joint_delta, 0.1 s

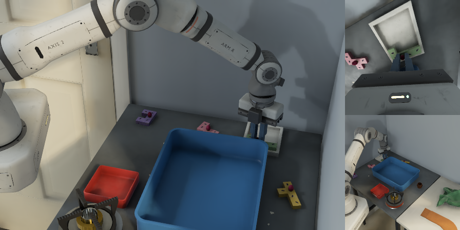R joints -5 62 64 0 53 -47, 751 60 818, 1 -1 -100, 79 -61 1, 12. Torso joints 501. Base. Camera 445 -1052 1672, 5 82 -57, 100 -6 0

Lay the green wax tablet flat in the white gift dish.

R500503500500496500497 B500500500
